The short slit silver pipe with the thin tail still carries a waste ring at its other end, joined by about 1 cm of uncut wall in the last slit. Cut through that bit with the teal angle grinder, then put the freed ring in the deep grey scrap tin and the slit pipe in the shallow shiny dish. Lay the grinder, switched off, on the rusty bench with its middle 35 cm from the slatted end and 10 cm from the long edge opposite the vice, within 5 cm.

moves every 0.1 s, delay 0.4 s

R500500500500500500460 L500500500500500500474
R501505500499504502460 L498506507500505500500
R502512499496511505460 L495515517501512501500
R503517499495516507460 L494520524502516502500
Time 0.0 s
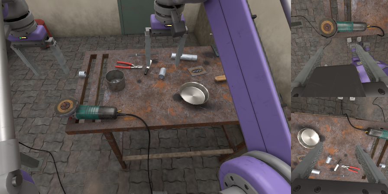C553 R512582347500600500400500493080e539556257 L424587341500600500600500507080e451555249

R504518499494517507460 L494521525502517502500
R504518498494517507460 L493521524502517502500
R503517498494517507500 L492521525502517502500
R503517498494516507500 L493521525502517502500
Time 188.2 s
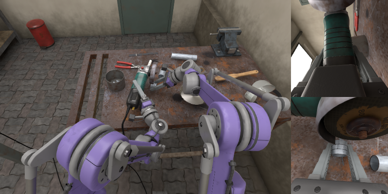C554 R513667392434572521527497596035e550575288 L490644375457495590491600501060e482572273

R499497500489500504500 L499496496
R499498499490500503510 L499496496
R499498499494500502508 L499495495
R500498499499500500500 L499495495
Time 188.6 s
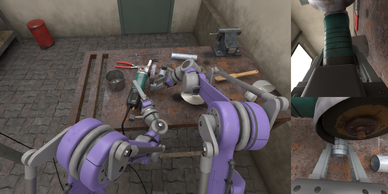C553 R508663392433572517528504596035e545573289 L484641374457495590491600501060e477569273

R502498499506500498500
R503498499513500496500
R503498499517500495500
R503497499517500495500
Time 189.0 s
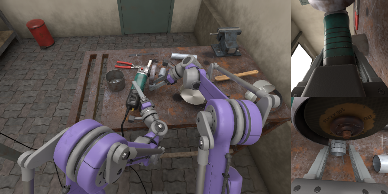C554 R513666392430571510527514595043e551579292 L490644373457495590491600501060e482572272

R503497498517500495500
R502497498517500495500
R501498499516500495500
R500499499515500496500
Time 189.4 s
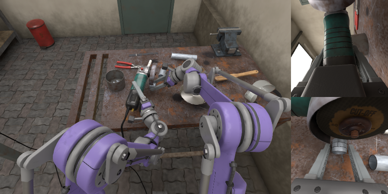C554 R514665392435572524527493596043e550574287 L489644373457495590491600501060e482571272

R500499499510500498500
hold
hold
R500500500500500500460
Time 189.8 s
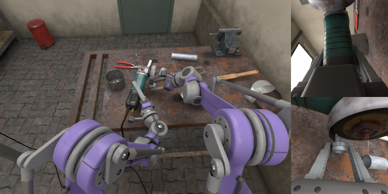C554 R515665392440568543526466590043e549569279 L489644373457495590491600501060e482571272

R500500499500500500460
R500500499500500500460
R500499499500500500490
R500499499500500500490
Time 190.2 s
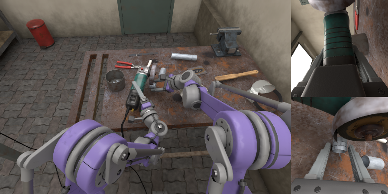C554 R515664392440566545525462589043e549568278 L489644373457495590491600501060e482571272

R500500499500500500490
R500500500499500500500
R500499500493500502500
R500499500487500503500
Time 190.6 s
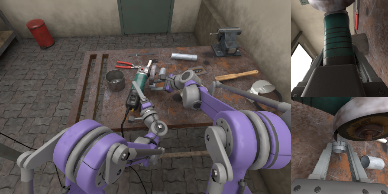C554 R515664392440566545525462589035e549568278 L489644373457495590491600501060e482571272

R500499499485500504500
R500499499485500505500
R500500499485500505500
R500500499485500504500
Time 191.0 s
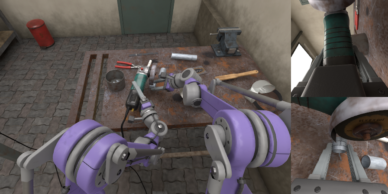C553 R509661392439568540526470592035e544565279 L484641373457495590491600501060e476568272

R500500499485500504500
R500500499485500504500
R500500499485500505500
R500501499485500505500
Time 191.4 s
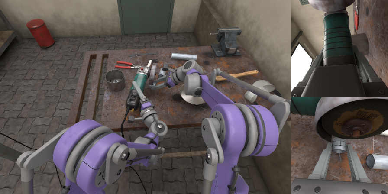C554 R515664392434572524527493596035e550572285 L489644373457495590491600501060e482571272

R500501500484500504500
R500501500485500504510
R500500499492500503508
R500500499498500501500
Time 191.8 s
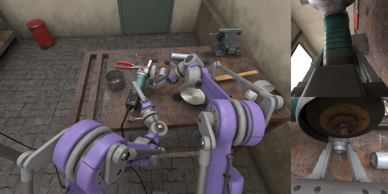C553 R509661391430571507527517595035e546575291 L484641372457495590491600501060e476568272

hold
R499499500501500500503
R499500500506500498500
R500500499511500496500
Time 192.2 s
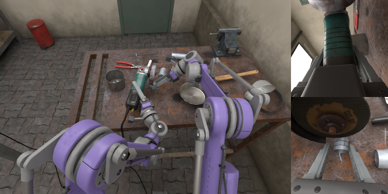C554 R515664391426567495525534590043e553585298 L489644372457495590491600501060e482571272

R500500498514500496500
R499500499514500496500
R499500500514500496500
R500500500514500496500
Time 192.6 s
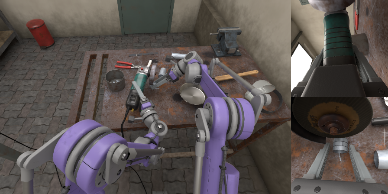C554 R515665392428569499526529592046e552584297 L489644373457495590491600501060e482571272

R500499499514500496500
R500499499513500496500
R500500499508500498500
R500500500
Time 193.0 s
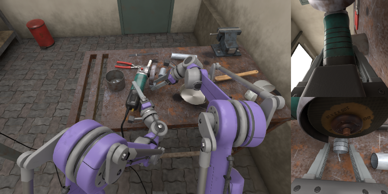C554 R514665392432572514527507596046e551577291 L489644373457495590491600501060e482571272

hold
hold
hold
hold
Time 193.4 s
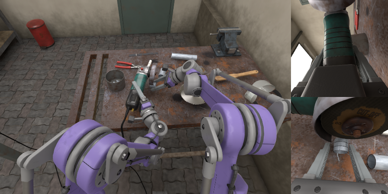C553 R509662392435572525527491596046e545570285 L484641373457495590491600501060e476568272

R500499499 L500496499
R500499498
hold
hold
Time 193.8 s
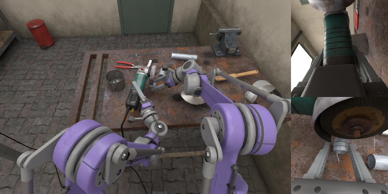C553 R509662392435572525527492596046e545570285 L484641372457495590491600501060e476568272

hold
hold
hold
hold
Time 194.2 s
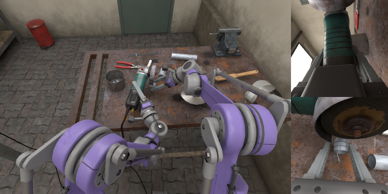C553 R509662391435572525527492596046e545570285 L484640372457495590491600501060e476568272

hold
hold
hold
hold
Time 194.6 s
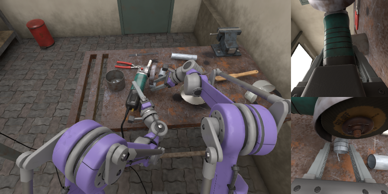C554 R514665392435572525527492596046e550573285 L489644373457495590491600501060e482571272

hold
hold
hold
hold
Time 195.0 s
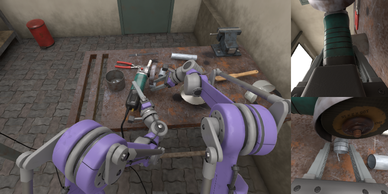C554 R514665392435572525527492596046e550573285 L489644373457495590491600501060e482571272

hold
hold
R497500502502500499500
R495500504504500499500
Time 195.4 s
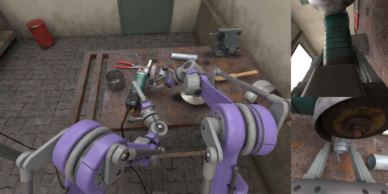C554 R514665392435572525527492596046e550573285 L489644373457495590491600501060e482571272

R495501503505500499500
R497502501504500499500
R498501500503501499500
hold
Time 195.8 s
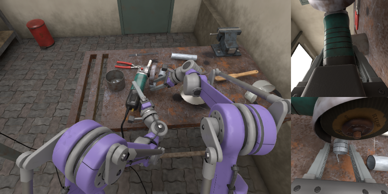C554 R513665393435571527527489596046e550573285 L489644373457495590491600501060e482571272

R500500499500500500500
R500500499500500500460
R500499499500500500460
R500499499500500500460
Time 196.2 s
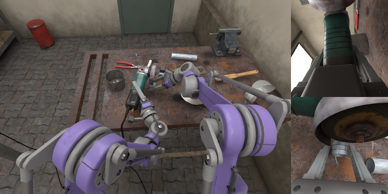C554 R512666393436571530527484595046e549572284 L489644373457495590491600501060e482571272

hold
R500500500500500500490
R500500500500500500490
R500500500500500500490
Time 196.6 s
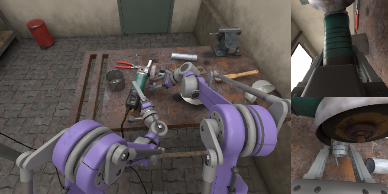C554 R512666393436571530527484595038e549572284 L489644373457495590491600501060e482571272

hold
hold
R500500499496500501500
R500500499491500503500
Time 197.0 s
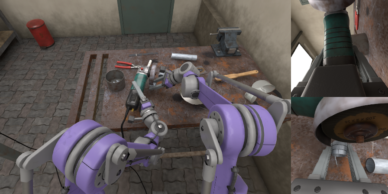C554 R512666393436571530527485595035e549572285 L489644373457495590491600501060e482571272

R500500499490500503500
R500500499491500502500
R500502499495500501500
R500503499
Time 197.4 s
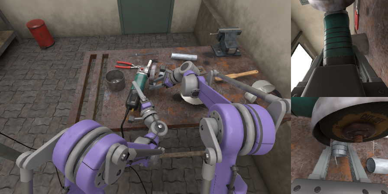C553 R507662393435571525528492596035e544571286 L484640372457495590491600501060e476568272

R500505499
R500506499
hold
hold
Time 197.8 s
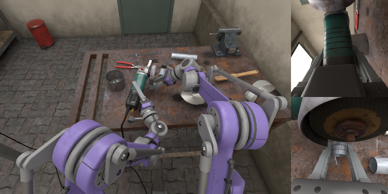C554 R512666393433572519528500596035e550576289 L489644372457495590491600501060e482571272

hold
hold
hold
hold
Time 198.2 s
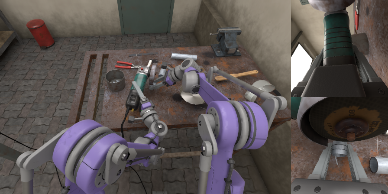C553 R507663393433571520528500596035e545573289 L484640372457495590491600501060e476568272

hold
hold
hold
hold
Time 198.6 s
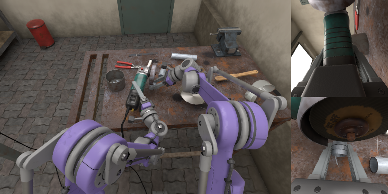C553 R507663393433571520528500596035e545573289 L484640372457495590491600501060e476568272

hold
hold
hold
hold
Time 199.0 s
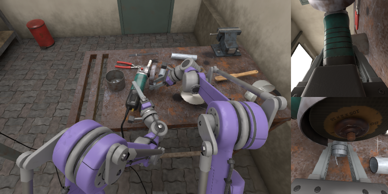C553 R507663393433571520528500596035e545573289 L484640372457495590491600501060e476568272

hold
hold
hold
hold
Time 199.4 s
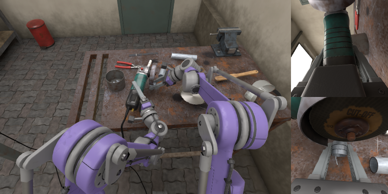C553 R507663393433571520528500596035e545573289 L484640372457495590491600501060e476568272

hold
hold
hold
hold
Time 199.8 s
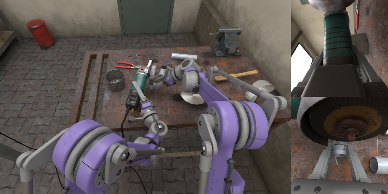C553 R507663393433571520528500596035e545573289 L484640372457495590491600501060e476568272

hold
hold
hold
hold
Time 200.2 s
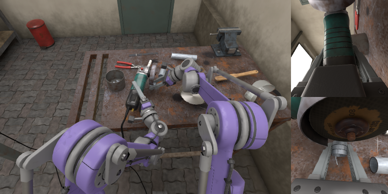C553 R507663393433571520528500596035e545573289 L484640372457495590491600501060e476568272

hold
hold
hold
hold
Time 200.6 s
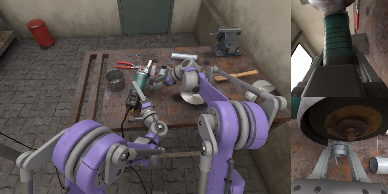C553 R507663393433571520528500596035e545573289 L484640372457495590491600501060e476568272

hold
hold
hold
hold
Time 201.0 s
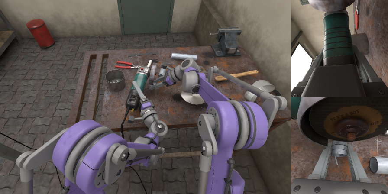C553 R507663393433571520528500596035e545573289 L484640372457495590491600501060e476568272

hold
R500505500 L498498498502501499500
R500506500 L497498495502502499500
L497500494501502499500
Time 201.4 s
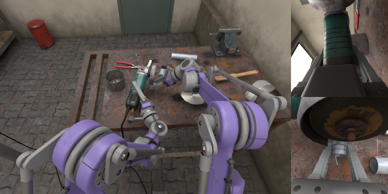C553 R507663393433571520528500596035e545573289 L484640372457495590491600501060e476568272

L498503495
L498503498
L500502500502500499500
L500501500
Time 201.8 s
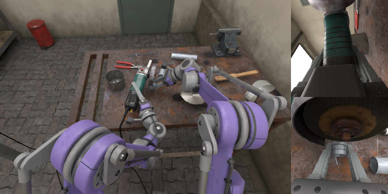C553 R507663393433571520528500596035e545573289 L483641371459495591491600502060e476568272

L500501500
hold
L500498500
R500507500 L500498499
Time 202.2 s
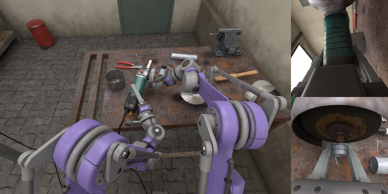C553 R507663393433571520528500596035e545573289 L483643370459495591491600501060e476568273

hold
hold
R500506501500500499500 L500497499501501500500
hold
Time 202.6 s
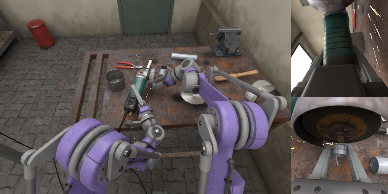C553 R507663393433571520528500596035e545573289 L482644370459495591491600502060e477569274

hold
L500498500
L500498499
hold
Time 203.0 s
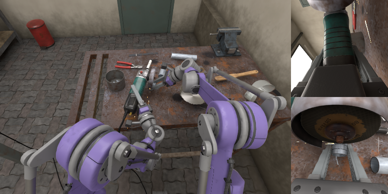C554 R512666393432571519527500596036e550576290 L488647370459495591491600501060e482572274

L500497500
R500505502 L499493500
L500490500
L498490500
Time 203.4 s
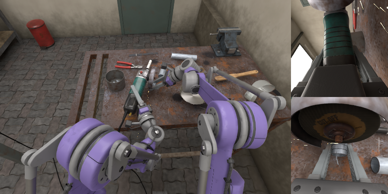C553 R507663393433571518527501596035e545573290 L483643369460494591491600502060e477569274

L497493502
hold
L499497501
L500497500
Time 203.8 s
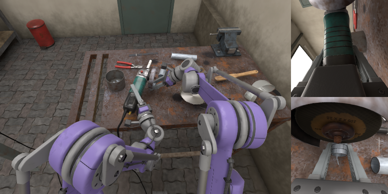C553 R507663393432571519527501596035e545573290 L482641369460495591490600501060e475567271

hold
hold
hold
L500498501
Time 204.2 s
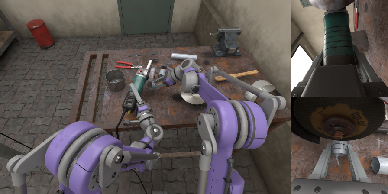C553 R507663393432571519528501596035e545573289 L481640369460495591490600501060e474567271

L500498502
hold
hold
hold
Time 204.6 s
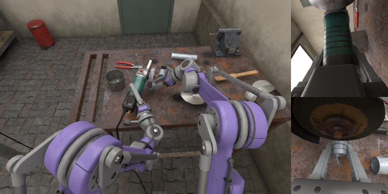C553 R507663393432571519528501596035e545573289 L481640369460495591490600501060e474567271

hold
hold
hold
hold
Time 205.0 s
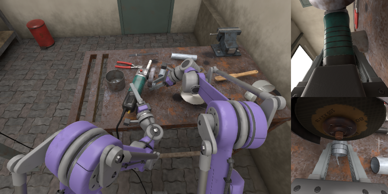C553 R507663393432571519528501596035e545573289 L481640370460495591490600501060e474567271

hold
hold
hold
hold
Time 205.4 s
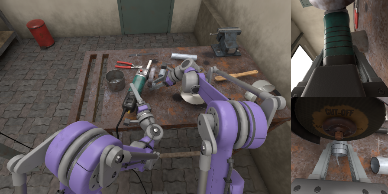C553 R507663393432571519528501596035e545573289 L481640370460495591490600501060e474567271

hold
hold
hold
hold
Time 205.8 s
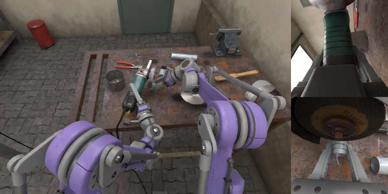C553 R507663393432571519528501596035e545573289 L481640370460495591490600501060e474567271

hold
hold
hold
hold
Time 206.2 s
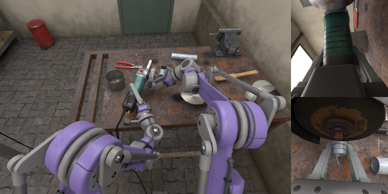C553 R507663393432571519528501596035e545573289 L481640370460495591490600501060e474567271

hold
L500498497502500498500
L500499495
L500501493501499498500
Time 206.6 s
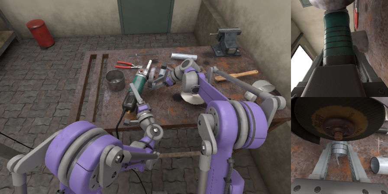C553 R507663393433571519528501596035e545573289 L481641370460495591490600501060e474567271

L500502494
L500502497
L499501499
L499501500
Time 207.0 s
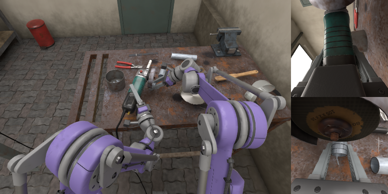C553 R507663393433571519528501596035e545573289 L481641368459495591491600502060e474567271

L500501500
L500500500
hold
L500498499
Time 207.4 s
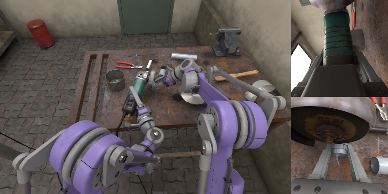C553 R507663393433571519528501596035e545573289 L481643367459496591492600501060e475567272

R501506501
hold
L500498500
L499498500
